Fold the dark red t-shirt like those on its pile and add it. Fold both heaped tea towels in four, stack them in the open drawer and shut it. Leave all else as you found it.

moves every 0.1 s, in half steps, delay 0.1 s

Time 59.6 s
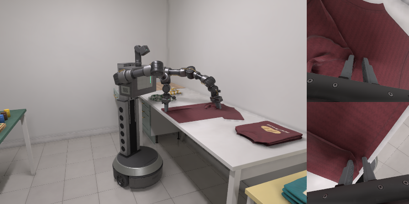C516 R526652696500600500457500410022e504548650 L654651712539591513551491414022e589569746

R493504484 L511504481496502492500
R491502480 L513502477494502492500e502514500
R489502479 L513500475494502492500
R489502479 L515500475494502492500
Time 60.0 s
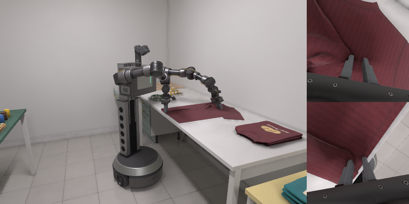C516 R524653693500600500457500409022e502548647 L657652708543590510549485414022e588571745

R489500479 L515500475494502492500
R489498477 L515500475494502492500
R491498478 L511498477494502492500
R493498482 L509498482494502492500
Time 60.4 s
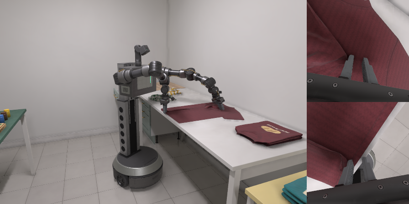C516 R522653689500600500457500410022e501548644 L659652704547588506548480414022e588573744

R495498490 L507498490
R498498496
hold
hold
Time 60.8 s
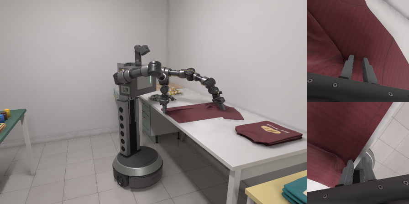C516 R521653687500600500457500409022e499547642 L660652702550587504546477414022e587573743

R500474498500500500508 L496476504502500500509e500488506
R498448494500502500514 L492452506506502502514e505478510
R497430488 L490434509508504502500e502464508
R495430484500504500500 L489432511508504502500
